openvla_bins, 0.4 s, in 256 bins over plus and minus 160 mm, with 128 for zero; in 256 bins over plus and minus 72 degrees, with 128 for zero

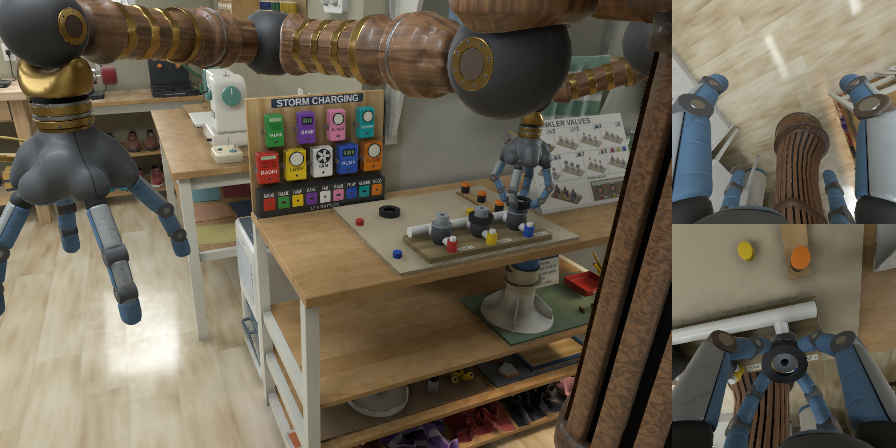R 512 -69 1438, -1 91 40, 82 23 -52, 60, tips 0 -38 178, 40 0 178, -1 41 179, -40 0 178. L -294 58 630, 0 91 40, -65 -31 69, 195, tips 0 110 179, 110 0 179, 0 -110 179, -110 0 179. Camera 639, 0 -91 -41

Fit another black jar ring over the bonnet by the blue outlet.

128 141 134 128 128 128 59 128 128 128 128 128 128 128 128 128 128 128 128 128 128 128 128 128 128 255 128 128 128 128 128 128 128 128 128 128 128 128
